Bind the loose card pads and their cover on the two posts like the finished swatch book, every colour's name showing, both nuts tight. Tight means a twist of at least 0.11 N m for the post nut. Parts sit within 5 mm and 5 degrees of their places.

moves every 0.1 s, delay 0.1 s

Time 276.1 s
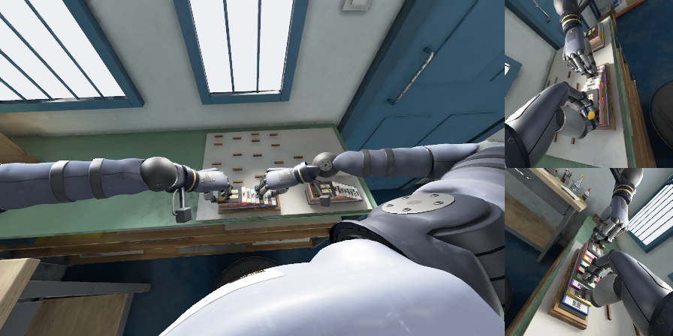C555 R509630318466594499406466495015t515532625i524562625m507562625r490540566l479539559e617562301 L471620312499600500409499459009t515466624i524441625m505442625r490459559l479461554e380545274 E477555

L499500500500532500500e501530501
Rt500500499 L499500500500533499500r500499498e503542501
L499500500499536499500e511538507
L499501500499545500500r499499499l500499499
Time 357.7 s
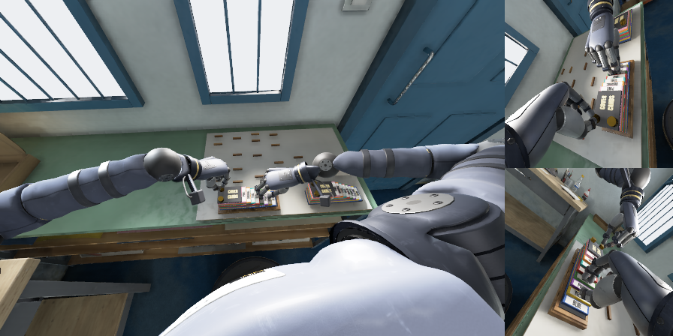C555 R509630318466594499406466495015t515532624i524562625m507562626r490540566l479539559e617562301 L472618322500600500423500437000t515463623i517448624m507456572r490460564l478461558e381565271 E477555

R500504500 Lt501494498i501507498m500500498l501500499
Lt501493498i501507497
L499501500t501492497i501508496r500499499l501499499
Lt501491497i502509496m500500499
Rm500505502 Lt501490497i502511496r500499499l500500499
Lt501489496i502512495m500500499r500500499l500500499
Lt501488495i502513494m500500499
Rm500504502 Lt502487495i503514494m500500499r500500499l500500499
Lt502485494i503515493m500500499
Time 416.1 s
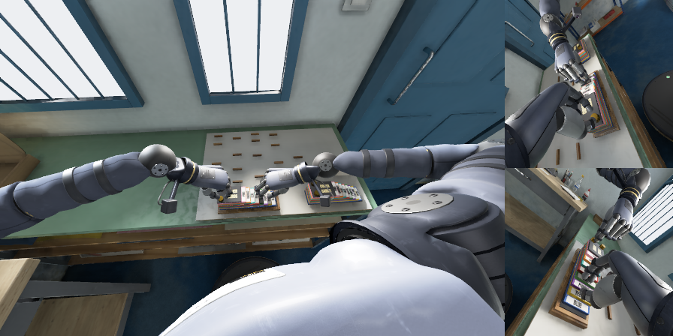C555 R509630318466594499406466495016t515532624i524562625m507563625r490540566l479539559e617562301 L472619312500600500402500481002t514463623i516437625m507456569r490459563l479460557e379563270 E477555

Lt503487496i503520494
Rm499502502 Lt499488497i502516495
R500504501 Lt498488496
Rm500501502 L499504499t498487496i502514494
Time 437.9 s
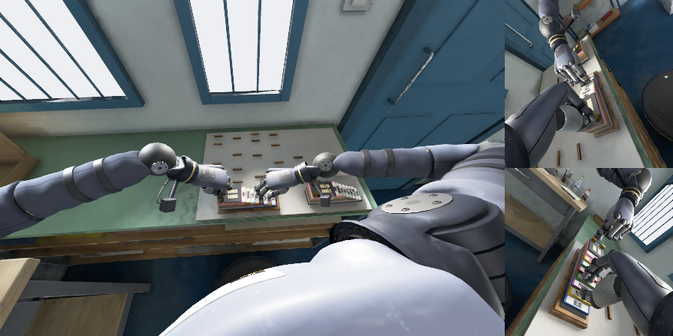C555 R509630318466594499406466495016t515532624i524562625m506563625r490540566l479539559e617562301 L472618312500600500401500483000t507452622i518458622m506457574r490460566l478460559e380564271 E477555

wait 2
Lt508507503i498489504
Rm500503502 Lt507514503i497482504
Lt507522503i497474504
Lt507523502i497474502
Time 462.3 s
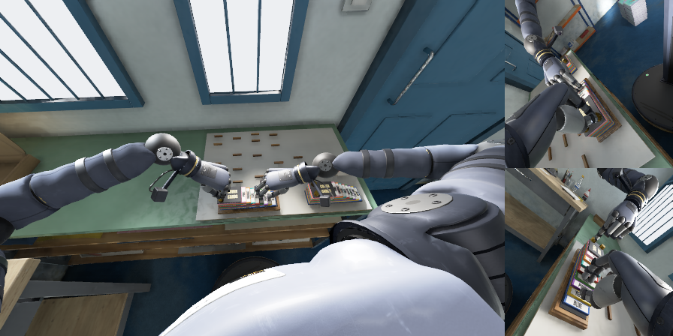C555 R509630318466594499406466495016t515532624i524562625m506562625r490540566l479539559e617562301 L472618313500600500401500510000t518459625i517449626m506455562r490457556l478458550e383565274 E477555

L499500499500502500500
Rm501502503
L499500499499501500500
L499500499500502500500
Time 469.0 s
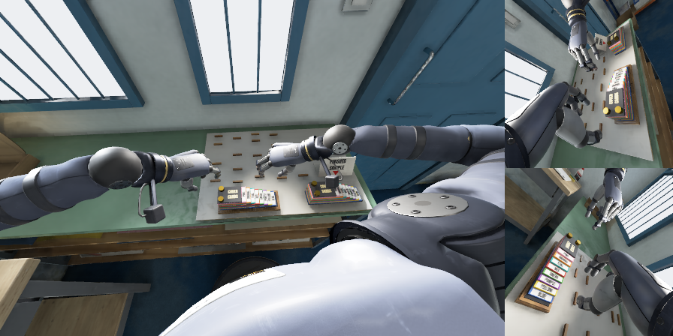C555 R514609331479596518403478505047t515516624i523578625m506579625r490540566l479539559e620551298 L462600316503598521415513449036t515488624i515419625m506456574r490460566l479461559e370556259 E477555

R508474523510508495500 L482483505511500499500
R506482516507506497500 L488488504508500499500
R503491509 L494494502
R501498504501501499500 L498499501
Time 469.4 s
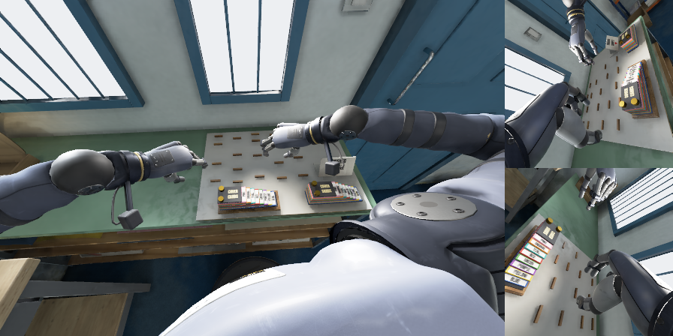C555 R518599341488594532402483513047t515516624i523578625m506578625r490540566l479539559e621547297 L455593319505593536415523452036t515488624i515419625m506456574r490460566l479461559e365555249 E477555

hold
hold
R500500499
hold
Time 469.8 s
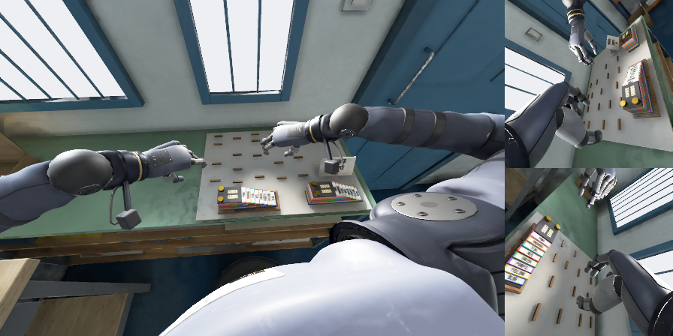C555 R518599341489594532402484513047t515516624i523578625m506578625r490540566l479539559e621548297 L455593319505593536415523452036t515488624i515419625m506456574r490460566l479461559e365555248 E477555

R500500499 L501500499
R499500499
hold
hold
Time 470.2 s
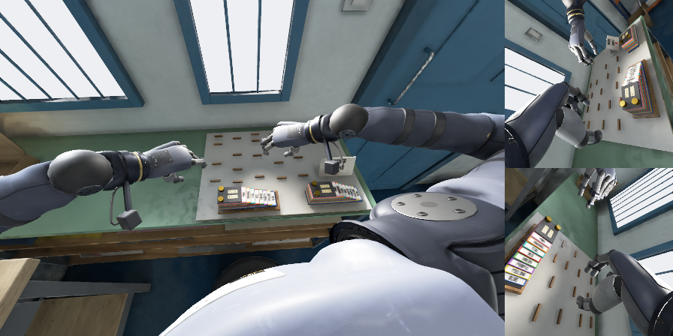C555 R517599341489594532402484513047t515516624i523578625m506578625r490540566l479539559e621548297 L455593319505593536415523452036t515488624i515419625m506456574r490460566l479461559e365555248 E477555

R500500500
hold
hold
hold
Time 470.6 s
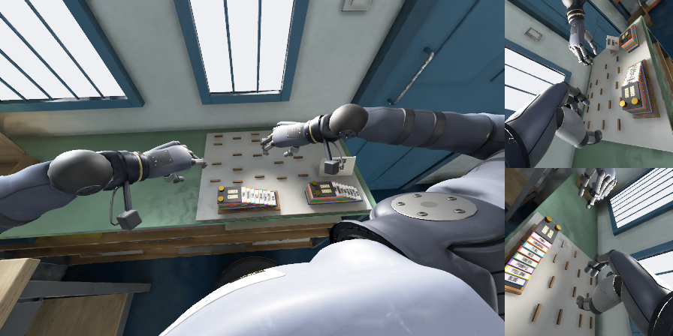C555 R517599341489594532402484513047t515516624i523578625m506578625r490540566l479539559e621548297 L455593319505593536415523452036t515488624i515419625m506456574r490460566l479461559e365555248 E477555

hold
hold
hold
hold
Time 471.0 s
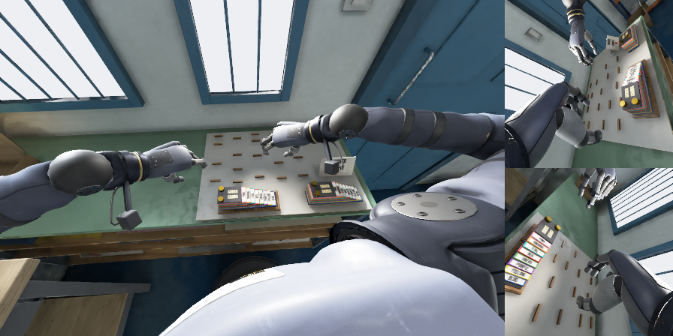C555 R517599341489594532402484513047t515516624i523578625m506578625r490540566l479539559e621548297 L455593319505593536415523452036t515488624i515419625m506456574r490460566l479461559e365555248 E477555

done
